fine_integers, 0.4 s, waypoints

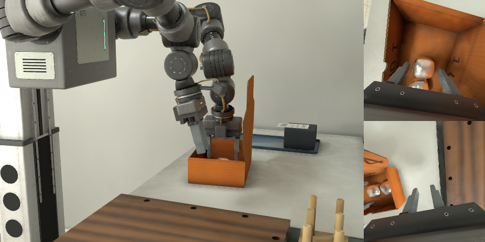R 502 -184 146, 25 0 -97, -1 -100 0, 30. L 522 59 56, 0 17 -98, 100 -2 0, 73. Base. Camera 679 -1144 410, -23 95 -20, 97 23 0
50180,-18421,14551,31147,-208,4038,3035,52216,5875,5648,-21483,-21109,-1843,7320,0,0,0

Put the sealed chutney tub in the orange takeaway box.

50135,-18424,14609,31143,-209,4050,3035,51801,10640,11995,-21547,-21175,-1657,7320,1,0,3
